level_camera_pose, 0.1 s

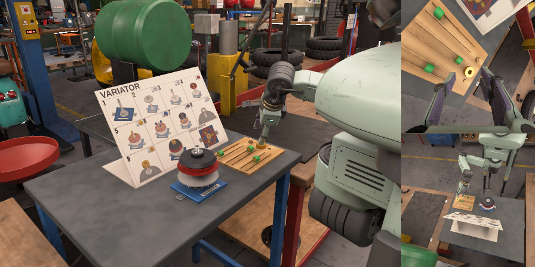R 190 415 920, -7 86 50, 10 -49 86, 52. Camera 500, -1 41 91, 100 3 0
R547604480493586550510451586052

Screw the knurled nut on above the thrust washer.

R549606481493585553507448585052
